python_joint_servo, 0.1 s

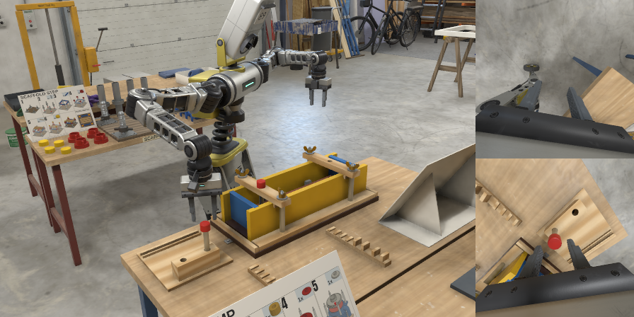R joints 56 108 -72 90 -80 76 40, 253 -614 975, 0 0 -100, -85 -53 0, 48. L joints 85 102 -77 130 -84 95 110, 269 400 1031, 0 0 -100, 99 -15 0, 50. Torso joints 451. Base. Camera 857 -1526 1604, -43 81 -39, 89 45 -5
right.servo_j([0.982, 1.889, -1.255, 1.579, -1.394, 1.320, 0.703])
right.gripper.move(0.048)
left.servo_j([1.480, 1.787, -1.352, 2.271, -1.472, 1.655, 1.912])
left.gripper.move(0.050)
torso.move(0.451)
base.move(0.000, 0.000, 0.000)

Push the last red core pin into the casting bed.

right.servo_j([0.963, 1.873, -1.296, 1.577, -1.394, 1.260, 0.717])
